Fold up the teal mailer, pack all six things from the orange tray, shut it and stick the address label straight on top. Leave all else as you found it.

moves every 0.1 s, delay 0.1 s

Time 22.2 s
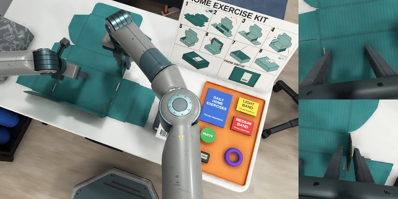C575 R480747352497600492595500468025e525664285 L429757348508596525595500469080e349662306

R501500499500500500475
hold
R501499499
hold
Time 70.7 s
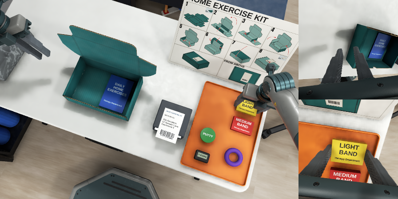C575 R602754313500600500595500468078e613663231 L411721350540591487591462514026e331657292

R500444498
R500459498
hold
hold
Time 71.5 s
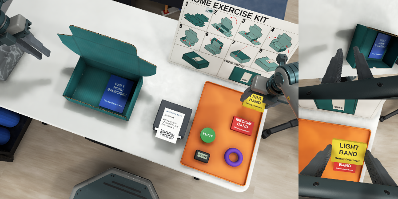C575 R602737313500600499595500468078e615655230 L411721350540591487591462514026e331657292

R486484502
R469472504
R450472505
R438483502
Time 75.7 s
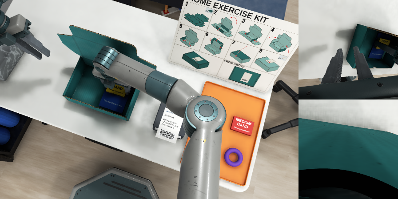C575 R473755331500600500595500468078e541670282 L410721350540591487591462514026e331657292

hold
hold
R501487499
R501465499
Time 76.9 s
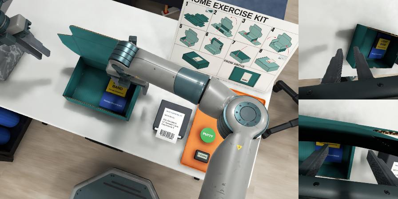C575 R494732322500600501595500468095e566656276 L411721350540591487591462514026e331657292

R565500473
R566499475
R567499476
R568499478
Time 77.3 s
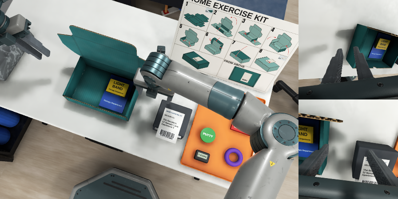C575 R513732316500600501595500468095e580656268 L410721350540591487591462514026e331657292

R568499479
R568499480
R568499481
R568500481
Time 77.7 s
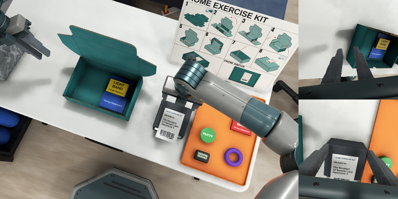C575 R535732309500600501595500468095e597655255 L410721350540591487591462514026e331657292

R568500481
R568500481
R568499482
R568499482
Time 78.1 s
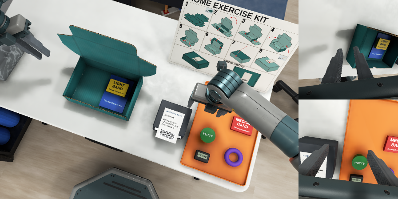C575 R557732304500600500595500468095e609654240 L410721350540591487591462514026e331657292

R568499482
R567500481e520496460
R568499481e518495461
R568499481e515496464
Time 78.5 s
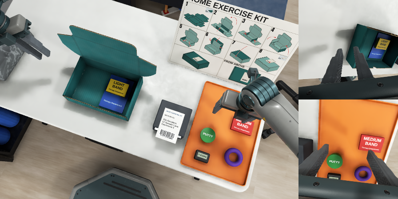C575 R579732299500600500595500468095e618653225 L411721350540591487591462514026e331657292

R557499484e511496472
R536499490e506497484
Re502501494
hold
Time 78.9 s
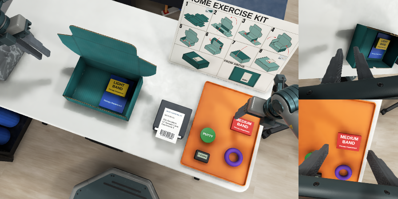C575 R596732294500600500595500468095e622652214 L411721350540591487591462514026e331657292

hold
hold
R499520498500500500497
R498540497500500500497
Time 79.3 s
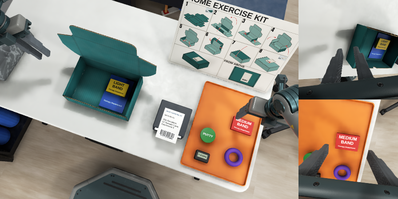C575 R596732295500600500595500468095e622652214 L411721350540591487591462514026e331657292

R497557497
R498560498
R498549499e495520507
R499535499
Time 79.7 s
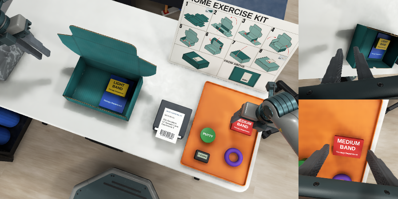C575 R596750294500600499595500468092e621659215 L411721350540591487591462514026e331657292

R500519499
hold
hold
hold
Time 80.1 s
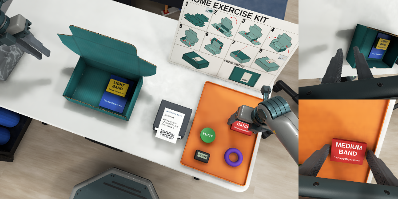C575 R596756294500600500595500468092e620662217 L411721350540591487591462514026e331657292

hold
R500499499500500500473
hold
hold
hold
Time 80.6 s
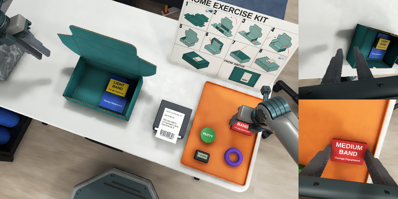C575 R596757294500600500595500468079e620663217 L411721350540591487591462514026e331657292

R500489499
R500471499
R500454499
R499443499
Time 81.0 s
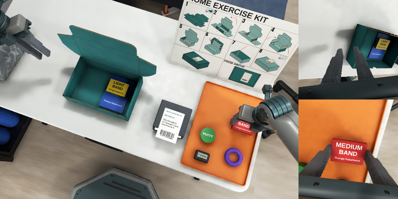C575 R596752294500600500595500468079e621661216 L411721350540591487591462514026e331657292

R500450499
R499468499
R500485499
R500495499
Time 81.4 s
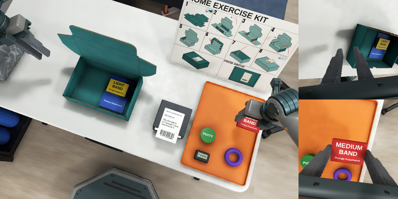C575 R596737294500600500595500468079e622655214 L411721350540591487591462514026e331657292

hold
hold
R485484502
R469472505
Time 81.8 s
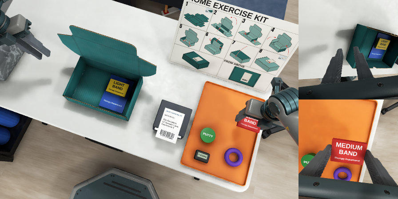C575 R595737294500600500595500468079e622655214 L411721350540591487591462514026e331657292

R451473508e491488526
R440483508
R434493507
R431498507
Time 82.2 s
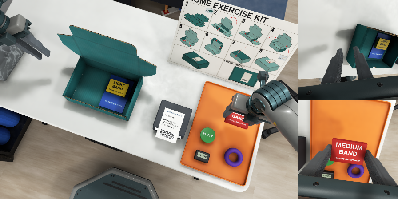C575 R580730296501600500595499468079e620652220 L411721350540591487591462514026e331657292

R430499507
R429499506
R429499506
R429499506e470501546
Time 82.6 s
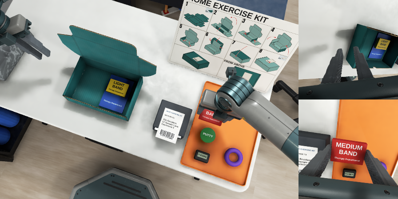C575 R557730299501600500595499468079e613653233 L411721350540591487591462514026e331657292

R430499507
R430499507
R430499507
R430499507
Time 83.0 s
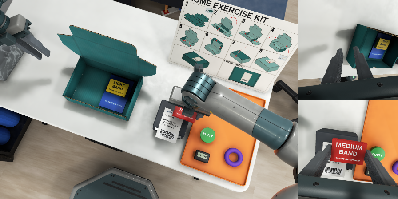C575 R534730301501600500595499468079e603653248 L410721350540591487591462514026e331657292

R430499508
R431499510
R431499512
R431499514
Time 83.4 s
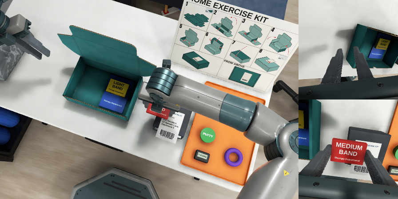C575 R511730304501600500595499468079e588655263 L410721350540591487591462514026e331657292

R432499516
R433499518
R433500520
R435503521
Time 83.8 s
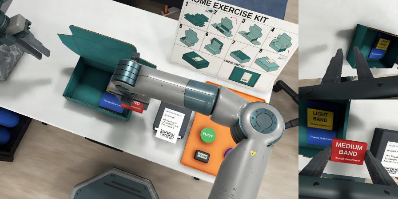C575 R489730310501600499595499468079e569656275 L410721350540591487591462514026e331657292

R443517518
R455534514
R472551508
R487560504
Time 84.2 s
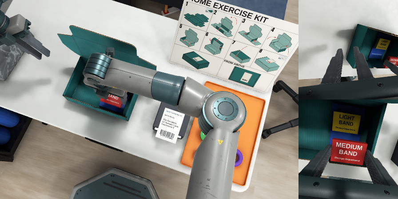C575 R471736316501600499595499468079e550659282 L410721350540591487591462514026e331657292

R496554501
R501541499
R501523499
hold
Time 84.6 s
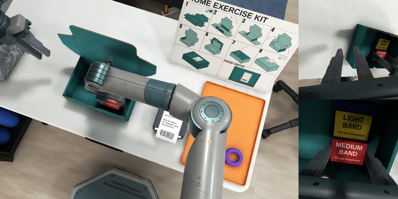C575 R469753316500600500595500468079e545670281 L411721350540591487591462514026e331657292

R501503499
hold
hold
hold
R501499499500500500511
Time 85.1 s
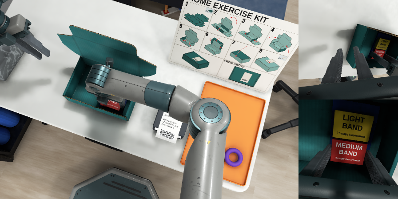C575 R469755317500600500595500468079e544672281 L410721350540591487591462514026e331657292

hold
hold
hold
R500487499
R500465499
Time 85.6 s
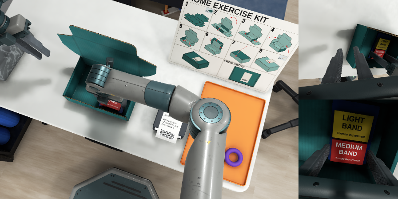C575 R469755317500600500595500468090e545672281 L410721350540591487591462514026e331657292

R504445497500500500483
R511436495
R526446489
R543464484
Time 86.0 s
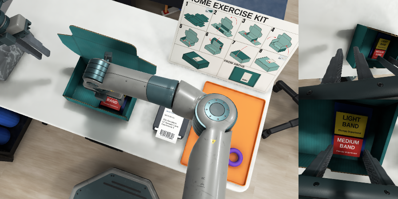C575 R470741316500600500595500468073e547663282 L410721350540591487591462514026e331657292

R558482479
R566493476
R569497475500500500500
R569499474
